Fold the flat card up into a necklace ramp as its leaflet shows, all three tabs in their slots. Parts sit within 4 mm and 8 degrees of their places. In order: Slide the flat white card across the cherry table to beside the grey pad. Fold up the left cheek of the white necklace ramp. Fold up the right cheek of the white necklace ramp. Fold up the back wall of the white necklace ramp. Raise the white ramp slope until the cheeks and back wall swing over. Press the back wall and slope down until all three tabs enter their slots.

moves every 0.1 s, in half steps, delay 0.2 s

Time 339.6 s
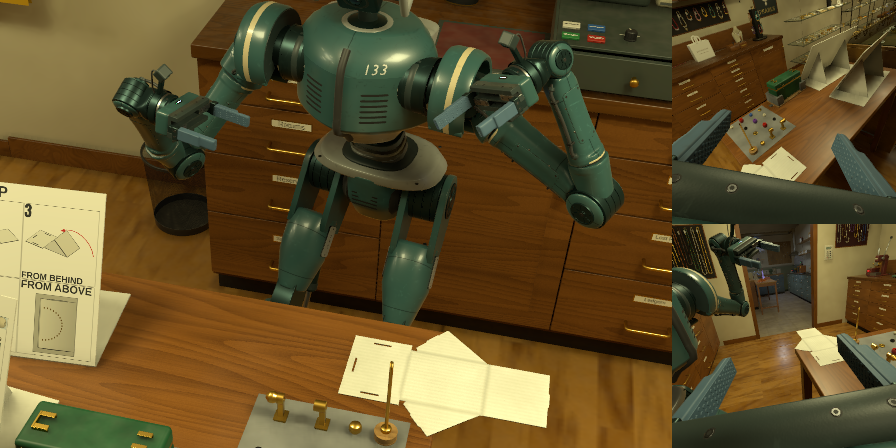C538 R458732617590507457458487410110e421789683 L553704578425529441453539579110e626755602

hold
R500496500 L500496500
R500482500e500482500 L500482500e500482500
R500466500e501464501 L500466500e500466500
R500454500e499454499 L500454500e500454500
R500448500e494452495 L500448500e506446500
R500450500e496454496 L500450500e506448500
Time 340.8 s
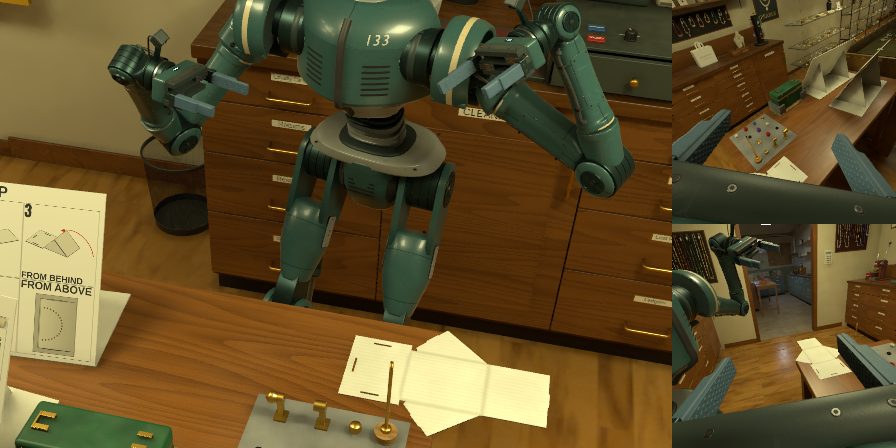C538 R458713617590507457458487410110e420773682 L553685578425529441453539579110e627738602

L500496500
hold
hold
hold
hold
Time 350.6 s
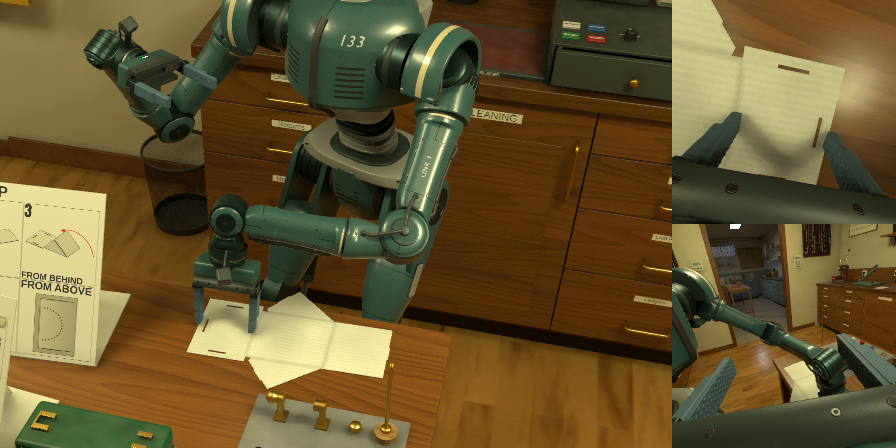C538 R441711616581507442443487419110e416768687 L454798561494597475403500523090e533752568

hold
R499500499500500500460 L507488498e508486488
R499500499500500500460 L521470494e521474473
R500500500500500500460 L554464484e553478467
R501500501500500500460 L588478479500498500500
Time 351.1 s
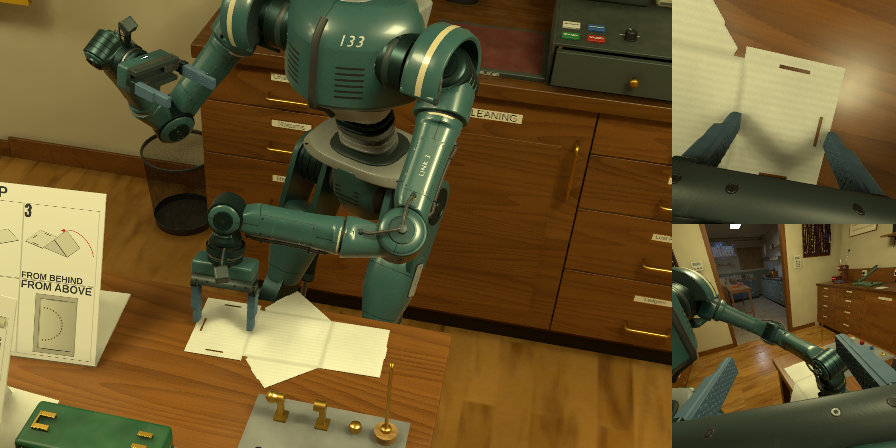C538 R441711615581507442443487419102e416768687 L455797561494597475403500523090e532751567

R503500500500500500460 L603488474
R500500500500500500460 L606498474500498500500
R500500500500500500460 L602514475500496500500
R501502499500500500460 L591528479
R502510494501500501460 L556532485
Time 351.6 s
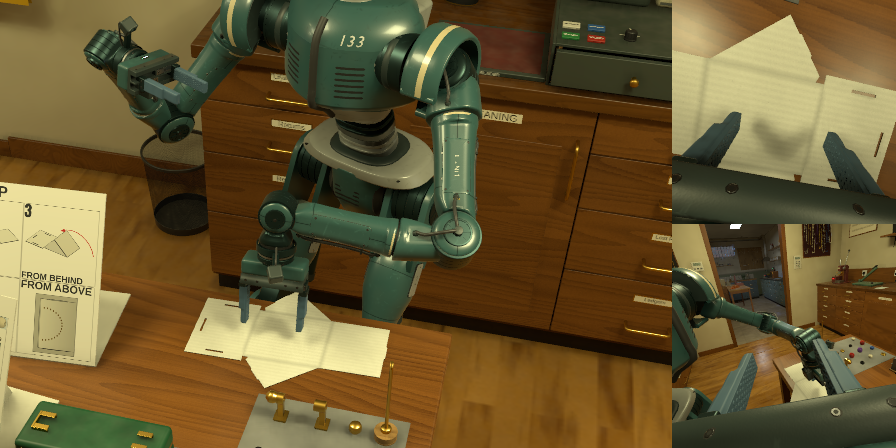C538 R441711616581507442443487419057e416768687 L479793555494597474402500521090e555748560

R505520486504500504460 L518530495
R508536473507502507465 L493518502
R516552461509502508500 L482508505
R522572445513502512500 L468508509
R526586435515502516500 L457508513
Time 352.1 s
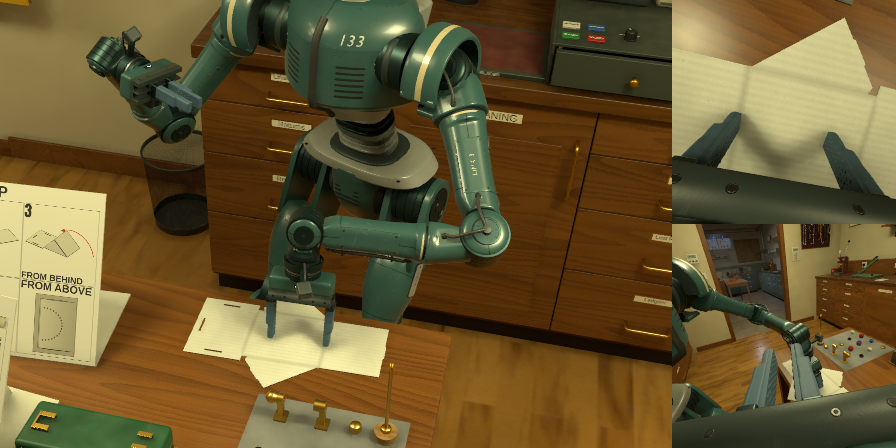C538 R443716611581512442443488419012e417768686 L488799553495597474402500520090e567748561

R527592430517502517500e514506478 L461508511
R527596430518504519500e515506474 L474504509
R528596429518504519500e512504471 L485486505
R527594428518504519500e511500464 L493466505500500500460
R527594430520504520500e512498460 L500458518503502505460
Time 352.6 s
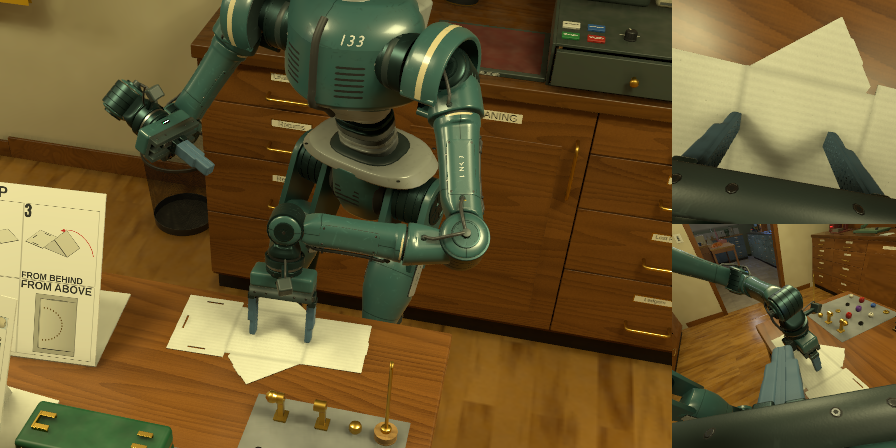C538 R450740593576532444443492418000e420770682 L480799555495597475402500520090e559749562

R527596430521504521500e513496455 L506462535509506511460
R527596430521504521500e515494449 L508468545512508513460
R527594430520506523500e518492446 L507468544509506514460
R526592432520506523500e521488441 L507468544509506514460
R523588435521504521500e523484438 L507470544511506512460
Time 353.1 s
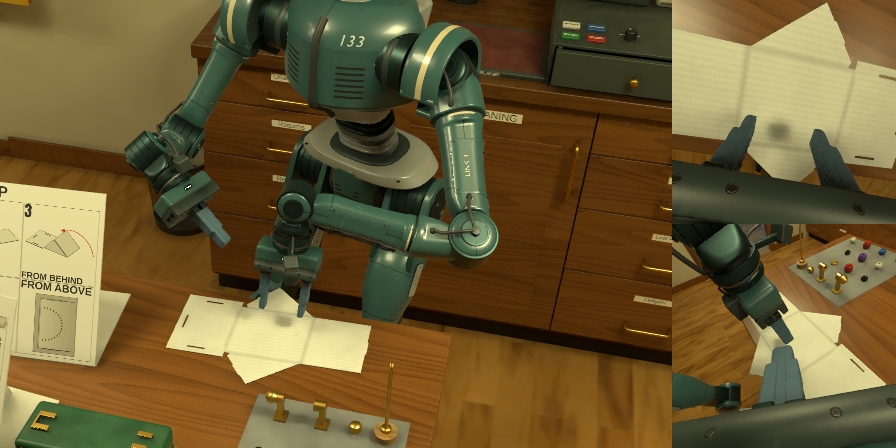C538 R458766574567556451442497418000e424769670 L481789563486597481403491524055e562748561

R521576444518504519500 L507472541511506512460
R516560455515504516500 L505476534509504511467
R511542470511504512500 L504482525506504508500
R506524481506502508500 L502490515
R502510491 L500496506501502501500
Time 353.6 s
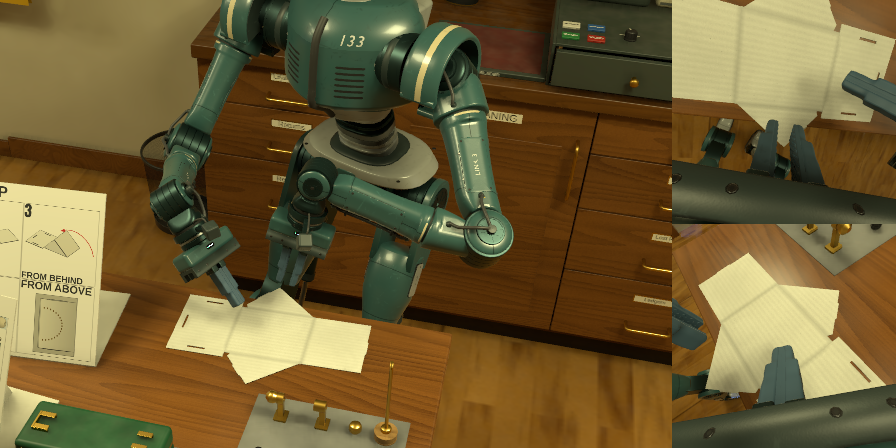C538 R464787559554574460440500420000e430765655 L483781573475596490406478528010e568747561

hold
L500500500
hold
R499502501 L500502503
R500512500 L498508514502502494500
R499524499500498500500 L495514527504506490500
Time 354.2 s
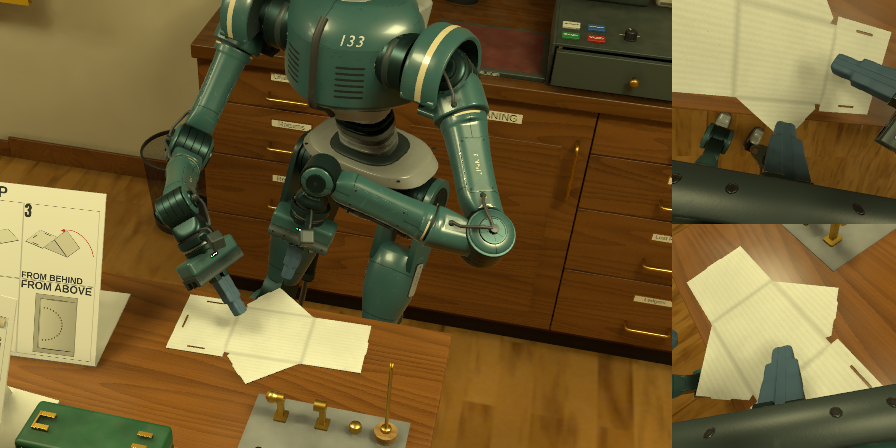C538 R464789558552576461440500420000e431764652 L483780575473596492407477529000e569747562

R497534500500496500500 L490522545506508484500
R499538501500496500500 L491530559509512478500
R500538500 L490538563508514475500
R500534500 L491544556507514477500e444508506
R500520500 L495552539503512481500e457498500
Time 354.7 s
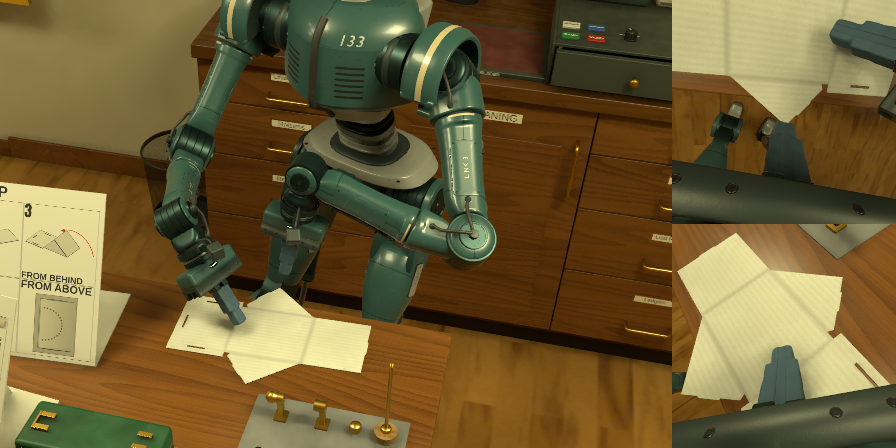C538 R464795558553576462441500419000e431765653 L481785584484599497407486533000e559751563

R500518503 L500554518499510486500e475502502
L502550504499506492500
L498536493
L496520486
L495506482
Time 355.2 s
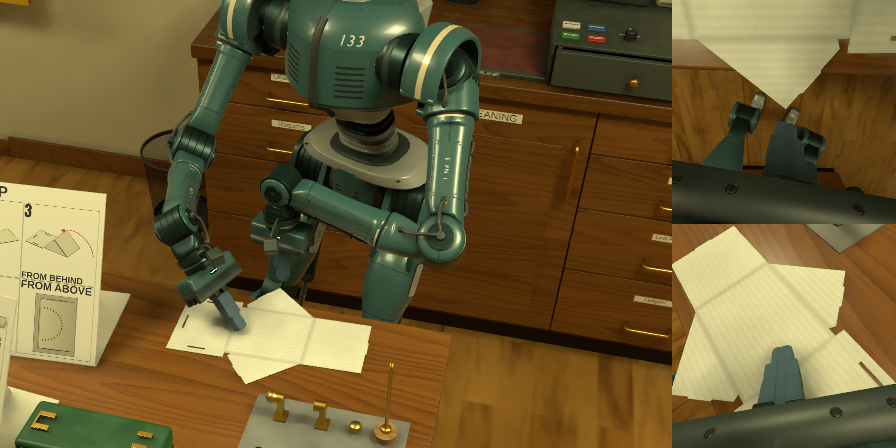C538 R464798557554575461442499419000e432766653 L480798593500600499409501542000e550753564

L493498483
L494494489
L494486486
R500518503 L492478485500498503500
L492472482499490513500
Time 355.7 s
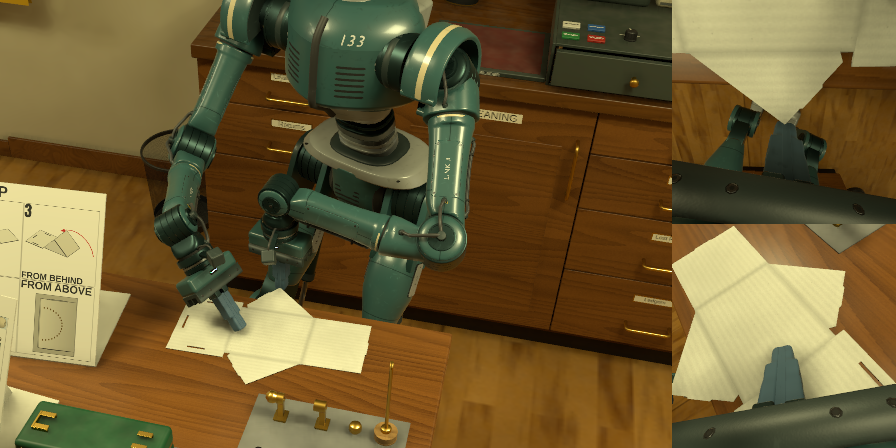C538 R464798557553575460442499419000e432766653 L480800590501600500410501543000e550753564

L492468479501482523500
L493466472505478528500
L492468464506476529500
L494476452506476527500
L497486444506478524500
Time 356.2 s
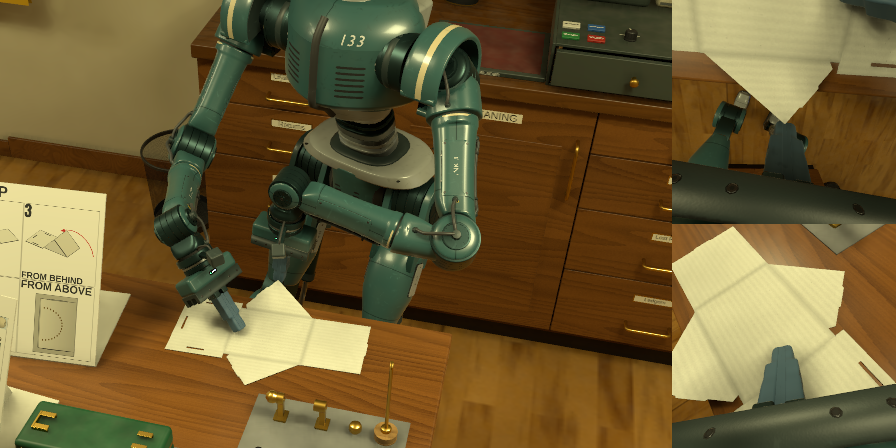C538 R464798557553575460441498419000e432766653 L479793588487599504407487533000e557751563

L496494435504486517500
L490500435
L489510443
L491520450
L493530462
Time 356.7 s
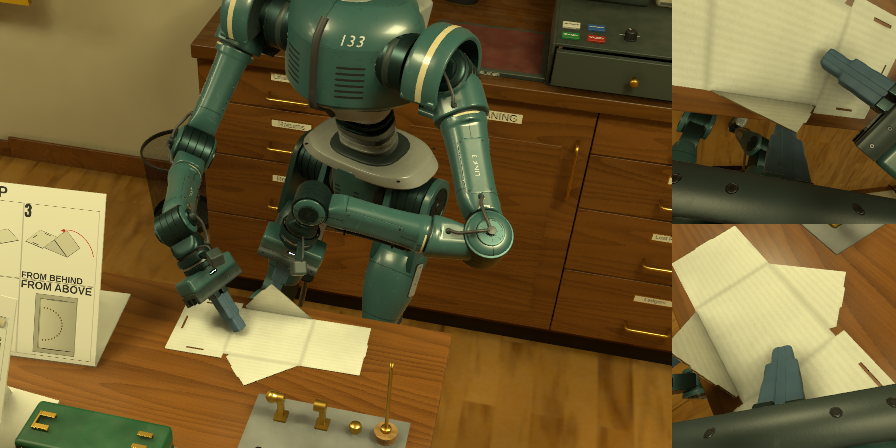C538 R464798557553575460441498419000e432766653 L477789574470595506407469518000e568748562

L495536472
L498536485
L500528494
L500516500
hold
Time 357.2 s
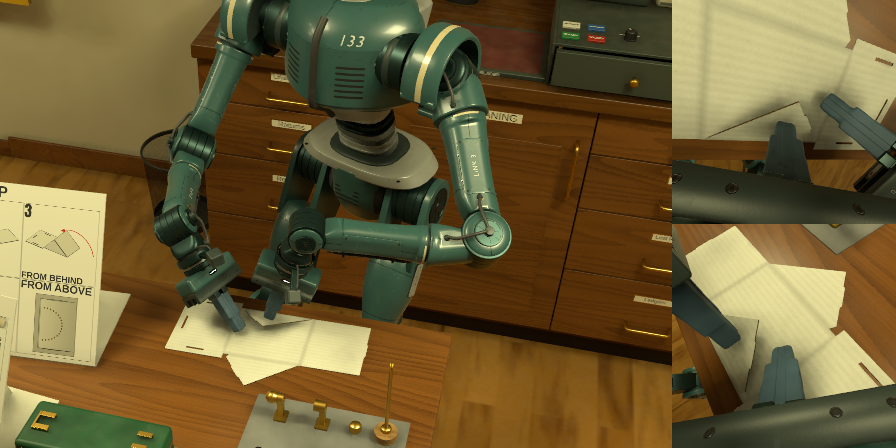C538 R464798557553575460441498419000e432766653 L475796564470595506407469519000e567749562

hold
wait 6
L500502500
L502486504
L502468510
L503456521
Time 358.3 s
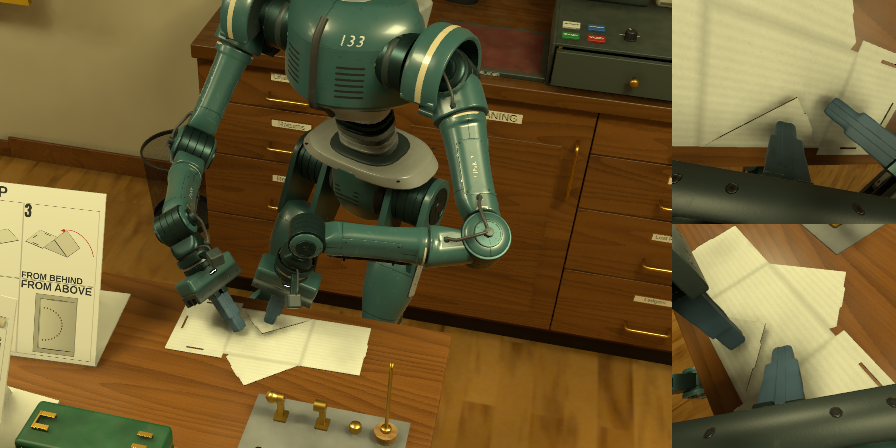C538 R464798557553575460441498419000e432766653 L475798564470595506407469519000e567750563

L503456532
L505460534
L505464531
L503460524
L502456513
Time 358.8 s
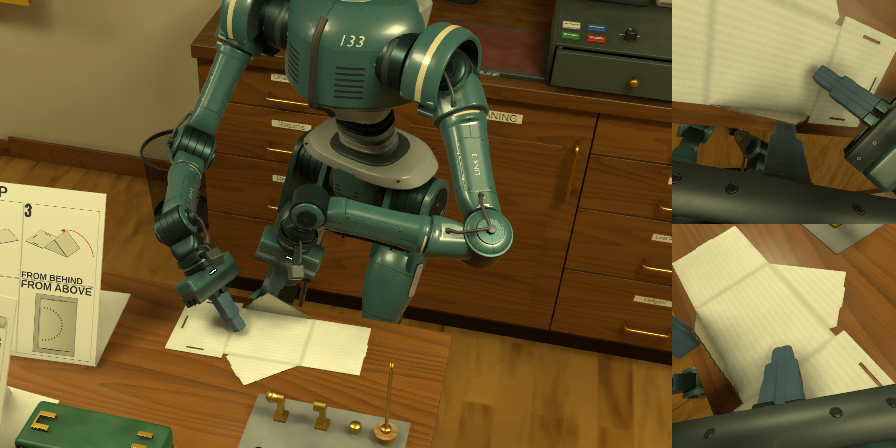C538 R464798557553575460441498419000e432766653 L476787571470595505407469518000e568748561

L507468480
L511482446
L513488431
L513490431
L512492444
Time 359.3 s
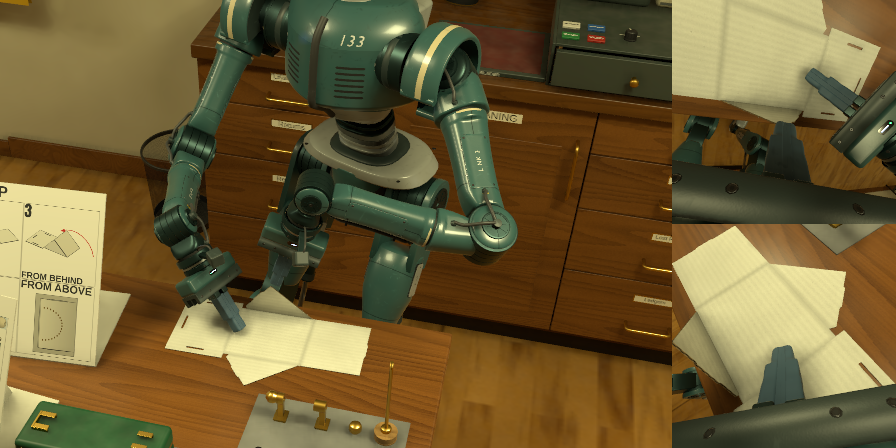C538 R464798557553575460441498419000e432766653 L478778566470595506407469518000e568744559

L509494460
L504498477
hold
hold
hold
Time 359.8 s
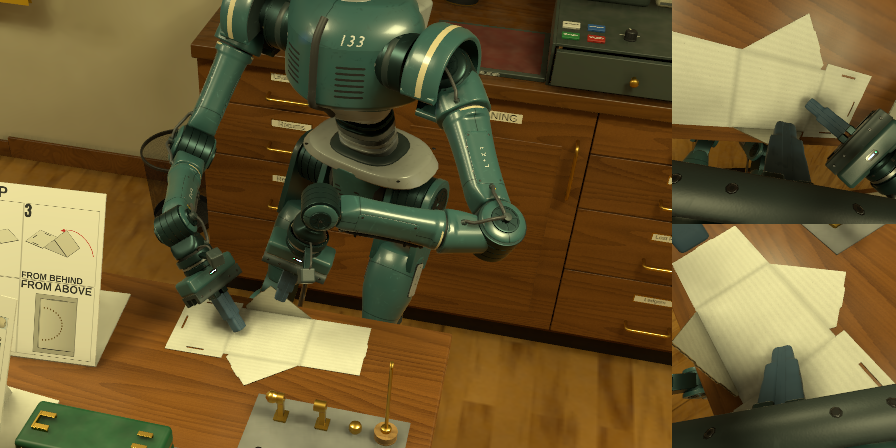C538 R464798557553575460441498419000e432766653 L481777556470595506407470518000e571740558

L492508482500498497500
L482516460499494492500
L474524436501490487500
L467532423500488484500
L464534414500488482500
L464536414499488480500
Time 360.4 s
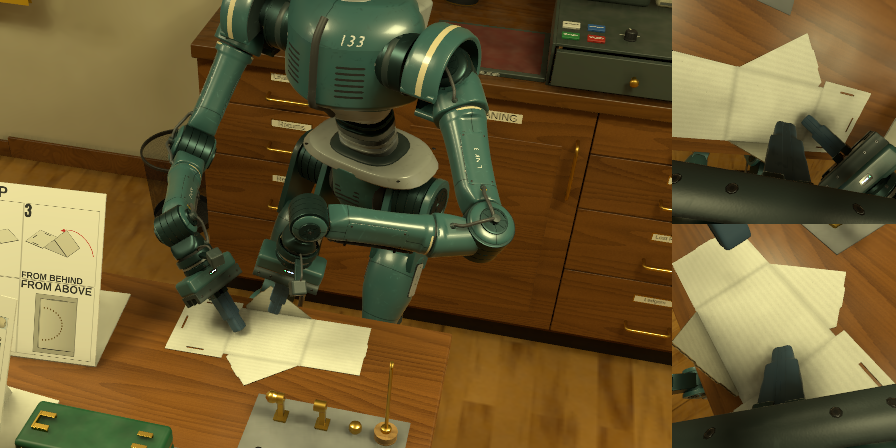C538 R464798557553575460441498419000e432766653 L477780548475597504404475515000e564740557

L465540416497486482500
L467546423497486482500
L477556442496486480500
L487562464496486483500
L495554485497492492500
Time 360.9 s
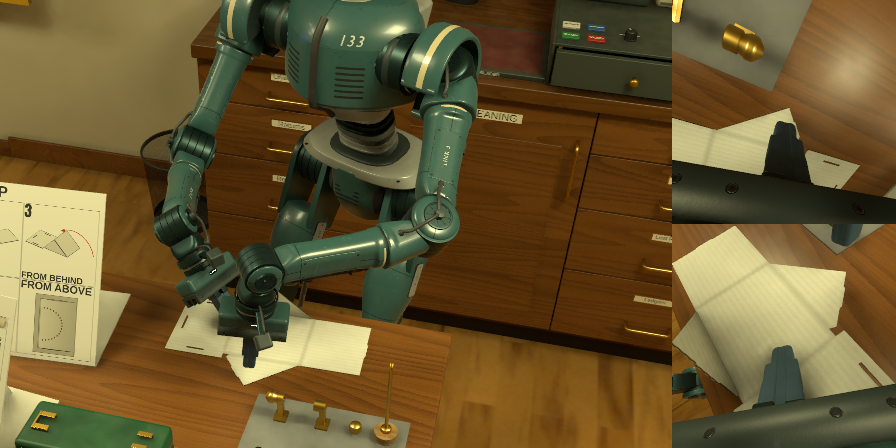C538 R464798557553575460441498419000e432766653 L467790525493600502400492503000e540737556

L500540500497498497500
L503522511
L503514518
L501512523
L500508524
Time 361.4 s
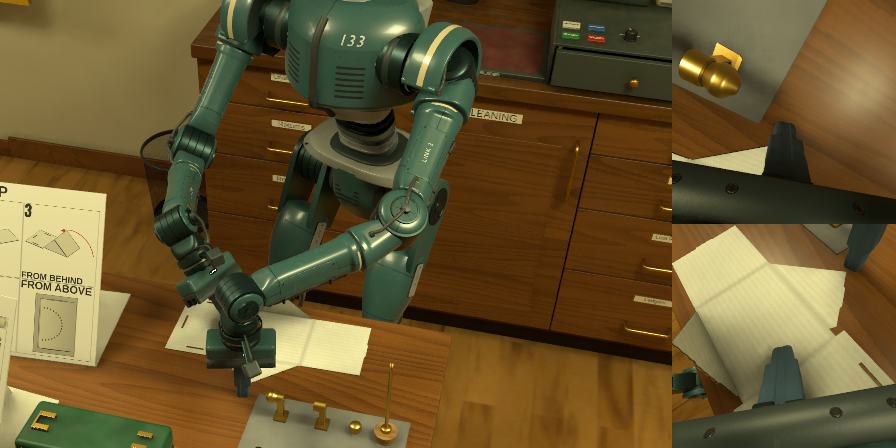C538 R464798557553575460441498419000e432766653 L466800521500600499400500497000e531737559

L498498520
L497488519506502502500
L496476520506510511500
L496472523507518522500
L496472529507522528500
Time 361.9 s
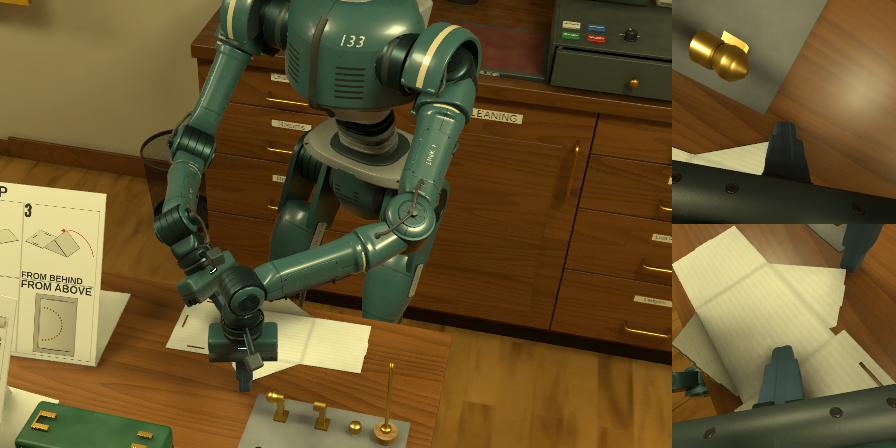C538 R464798557554575461442499419000e432766654 L467798523500600498400500497000e534738558

L501474535507524528500
L507480546507524528500
L516486549503520527500
L517492556502512515500
L514500560503504505500
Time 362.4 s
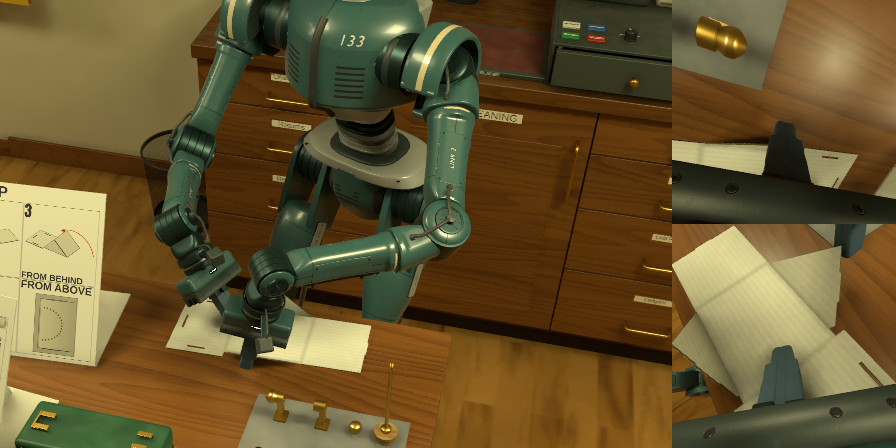C538 R464798558554575461442499419000e432766653 L467790530477597503404477515000e550740556

L511514557
L510524549
L508532534
L506540524
L503536511
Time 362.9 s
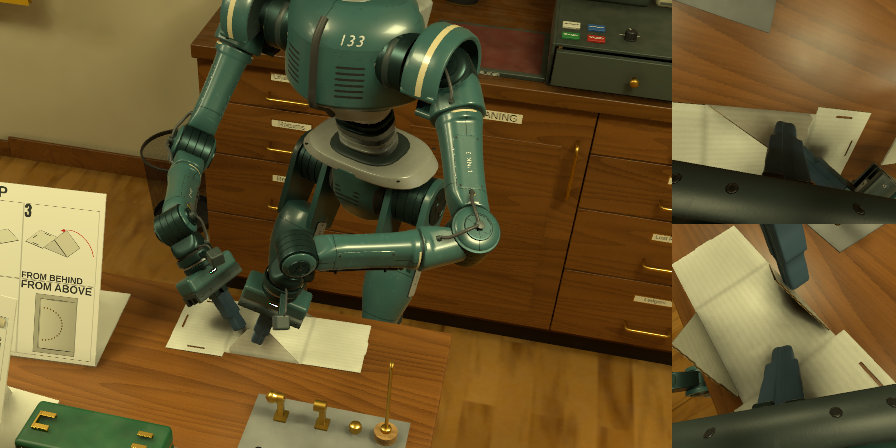C538 R464798558554575461442499419000e432766653 L471791545469595506407469520000e561745559

L502530504
L500516500
hold
hold
hold
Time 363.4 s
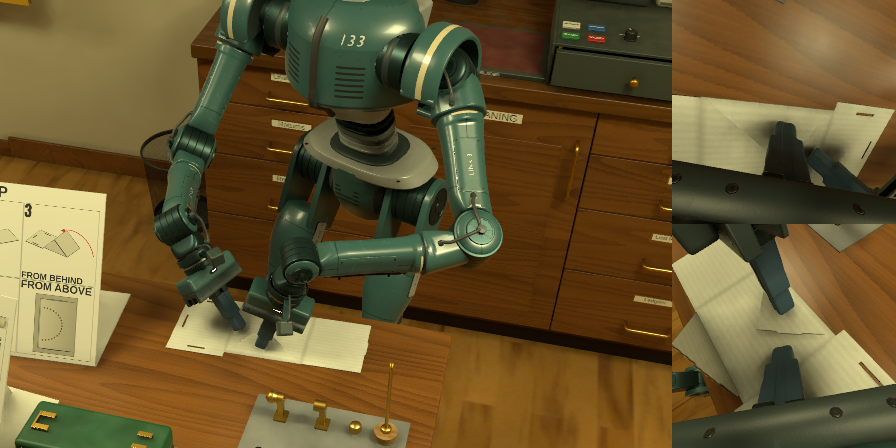C538 R464798558554575461442499419000e432766653 L472798549469595506407469520000e563747561

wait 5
L500506497
L498490496
L498472490
L494458476
L492454466
L491460465
L492464466
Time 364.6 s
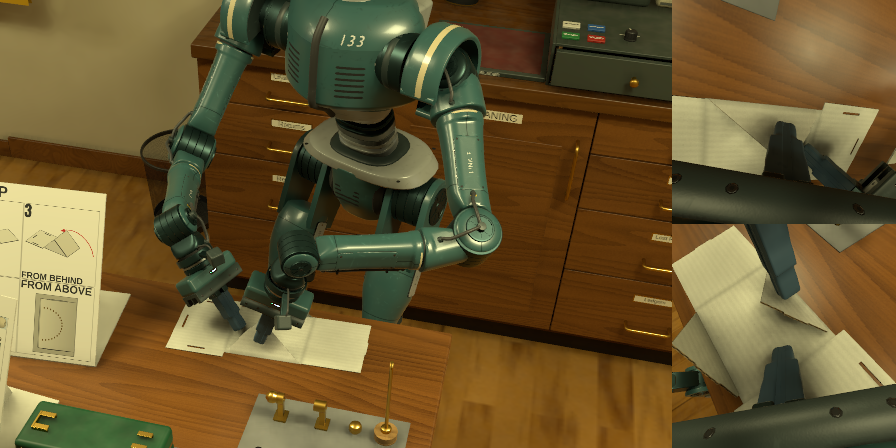C538 R464798557554575461442499419000e432766653 L471792545470595506407469520000e562745559

L494462473
L500458482
L530472500
L565490517
L579500525
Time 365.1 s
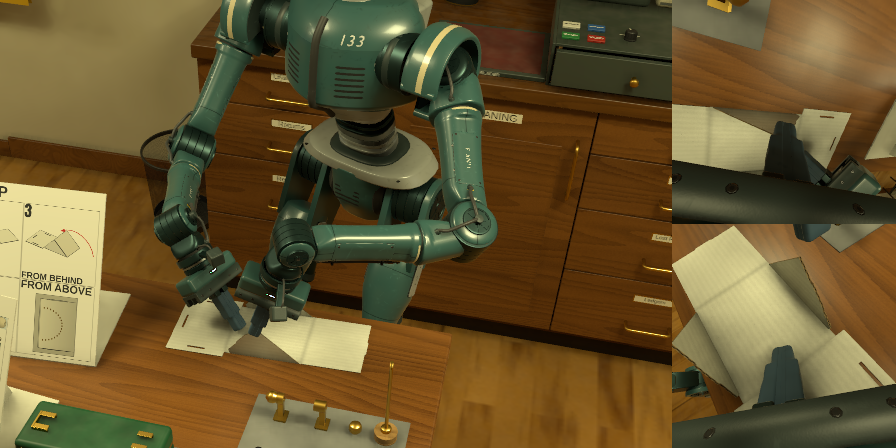C538 R464798557554575461442499419000e432766653 L471781539470595506407469520000e559740556

L581500526
L578500526500502500500
L577500525
L562502520
L545502513501500499500
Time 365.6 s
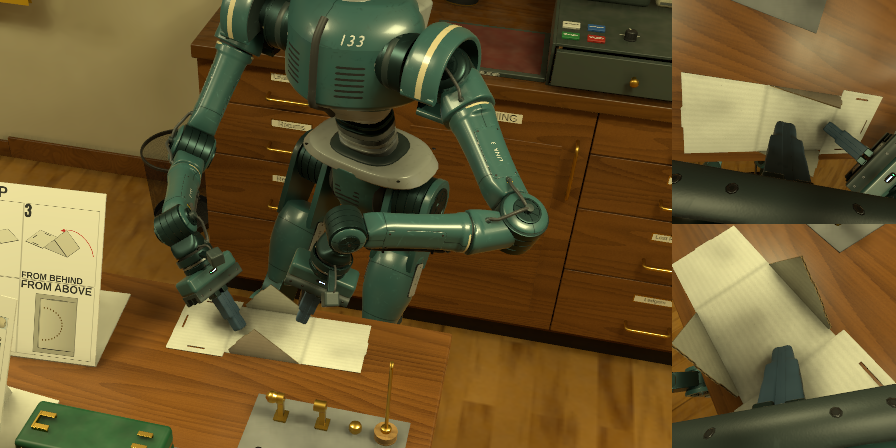C538 R464798557554575461442499419000e432766653 L492780546470595506407469520000e580738559

L523502507
hold
hold
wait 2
L500502497
L500504494
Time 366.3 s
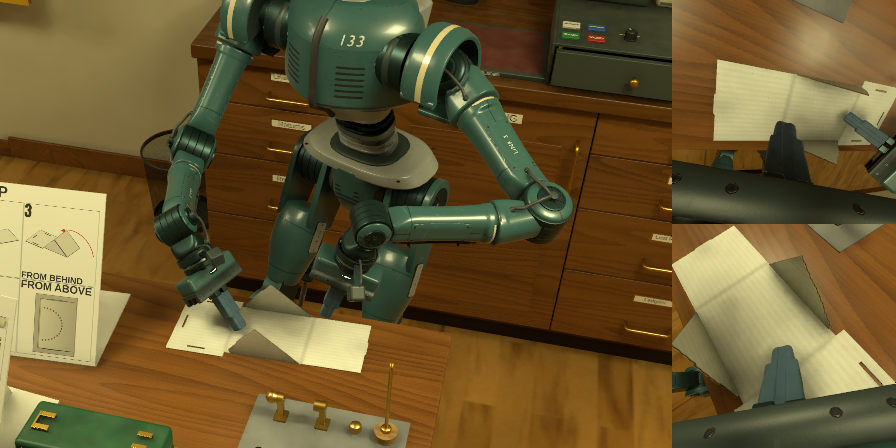C538 R464798557554575461442499419000e432766653 L500780549470595506407469520000e591734562

hold
hold
hold
L517508499500500494500
L537518498498500487500
L558528495495498482500
